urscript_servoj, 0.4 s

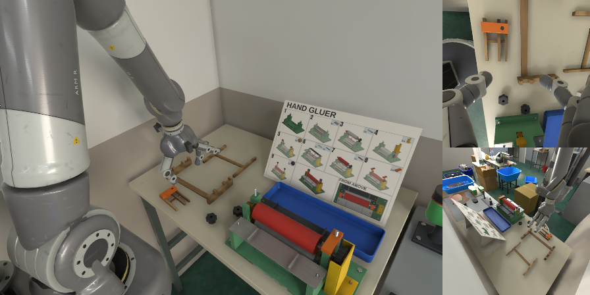R joints -11 14 12 132 -8 28 24, 457 171 998, 15 11 -98, 98 -16 13, 80, tips 0 -53 176, 30 121 160, 0 50 178, -30 123 159. Torso joints 818. Base. Camera 16 -368 1518, 64 54 -55, 59 -80 -10
servoj([-0.1835, 0.2372, 0.2086, 2.3054, -0.1352, 0.4930, 0.4226])
rq_move(122)
set_thumb([0.000, -0.053, 0.176])
set_index([0.030, 0.121, 0.160])
set_middle([0.000, 0.050, 0.178])
set_ring([-0.030, 0.123, 0.159])
set_torso([0.818])
set_base([0.000, 0.000, 0.0000])

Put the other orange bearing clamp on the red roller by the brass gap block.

servoj([-0.3063, 0.3836, 0.2423, 2.2335, -0.1019, 0.4647, 0.5512])
rq_move(120)
set_index([0.030, 0.125, 0.156])
set_ring([-0.030, 0.125, 0.156])
set_base([0.000, 0.000, -0.0005])
